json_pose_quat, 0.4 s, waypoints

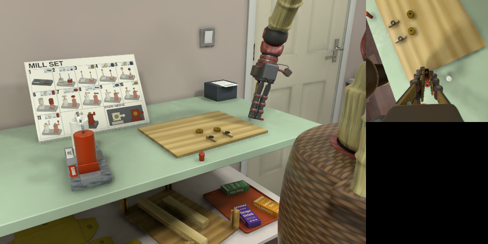R 531 -211 911, 2 28 -96, 88 -45 -12, 11. Camera -176 615 1253, 77 -55 -33, -59 -81 -2
{"arm": {"position": [0.531, -0.211, 0.911], "rotation": [0.118, -0.849, -0.509, -0.080], "gripper": 0.011}}

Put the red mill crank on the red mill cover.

{"arm": {"position": [0.526, -0.165, 0.995], "rotation": [0.089, -0.775, -0.620, -0.081], "gripper": 0.008}}
